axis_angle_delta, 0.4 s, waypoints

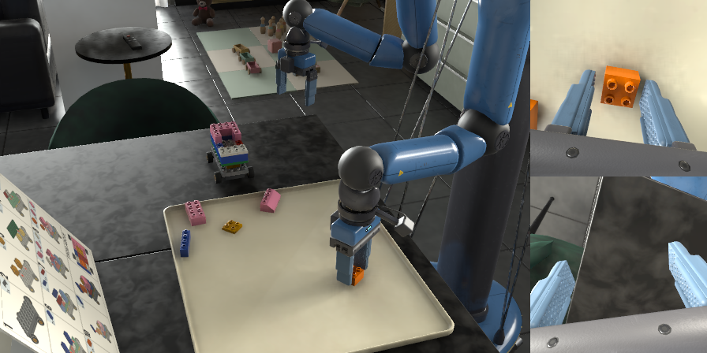R 283 -328 839, 1 -1 -100, -50 87 -1, 94. L 369 318 776, -1 0 -100, 81 58 0, 46. Base. Camera 747 1131 1542, -21 -82 -53, -97 26 -1

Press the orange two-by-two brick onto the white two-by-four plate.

right position: 0.0 0.0 0.0
left position: 0.0 0.1 -0.5; rotation: -0.01 -1.00 -0.01 0.4; gripper: 0.0
base: 0.0 0.0 0.0
